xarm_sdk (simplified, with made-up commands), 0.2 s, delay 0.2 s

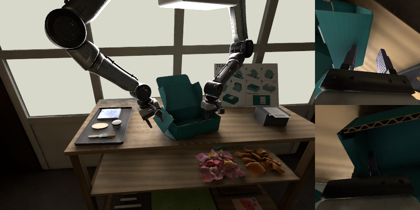R -71 -84 32, 0 0 -100, 18 98 0, 9. L -14 233 88, -7 -35 -93, 17 92 -36, 49. Base. Camera -580 548 480, 78 -46 -43, -51 -86 -2
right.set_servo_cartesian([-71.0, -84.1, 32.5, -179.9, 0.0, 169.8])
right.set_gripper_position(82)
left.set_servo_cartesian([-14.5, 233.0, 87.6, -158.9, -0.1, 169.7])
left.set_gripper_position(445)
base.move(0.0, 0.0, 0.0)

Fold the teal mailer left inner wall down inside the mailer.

right.set_servo_cartesian([-70.5, -84.6, 29.1, -180.0, 0.1, 169.8])
right.set_gripper_position(2)
left.set_servo_cartesian([-20.9, 200.5, 93.6, -153.3, 0.0, 169.7])
left.set_gripper_position(493)
base.move(0.0, -0.1, 0.0)
